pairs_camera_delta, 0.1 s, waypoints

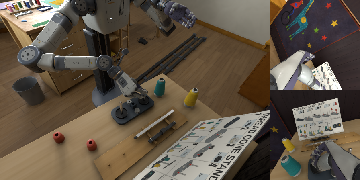R 42 8 707, 70 34 63, 26 70 -66, 3, tips 13 38 124, 24 55 126, 6 56 125, -10 41 57, -22 41 52. L 219 -336 675, -4 74 -67, -97 -19 -15, 96, tips 15 12 123, 21 -106 124, 4 -106 125, -13 -107 122, -28 -104 102. Base. Camera 601, 2 -69 -73

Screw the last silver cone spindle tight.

R: position x=-1 y=+0 z=+0 rotation rx=-0.5 ry=+13.0 rz=+13.9 grip=-3 thumb thumb_x=+9 thumb_y=+39 thumb_z=-22 index index_x=-6 index_y=-21 index_z=-11 middle middle_x=-1 middle_y=-20 middle_z=-11 ring ring_x=+0 ring_y=+2 ring_z=-1 little little_x=+1 little_y=-1 little_z=+1 | L: position x=+0 y=+1 z=+0 | base forward=+0 left=+1 turn_left=+0.0
